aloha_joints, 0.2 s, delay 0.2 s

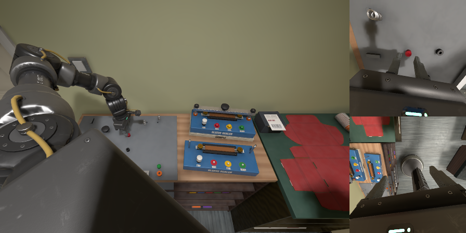R joints 154 42 -119 129 -75 45 -152, 370 -290 1365, 0 0 -100, -61 -79 0, 110. L joints 79 79 -123 99 -47 -8 -129, 327 572 906, 0 0 -100, -84 -55 0, 34. Torso joints 901. Head 40 49. Camera 110 50 1594, 51 42 -75, 64 -77 0
[1.386, 1.373, -2.142, 1.724, -0.827, -0.136, -2.252, 0.31, 2.680, 0.731, -2.077, 2.250, -1.313, 0.791, -2.647, 1.00, 0.901, 0.691, 0.851]

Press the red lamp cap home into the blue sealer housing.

[1.302, 1.322, -2.157, 1.663, -0.729, -0.130, -2.258, 0.31, 2.680, 0.730, -2.077, 2.250, -1.312, 0.791, -2.647, 1.00, 0.901, 0.690, 0.851]
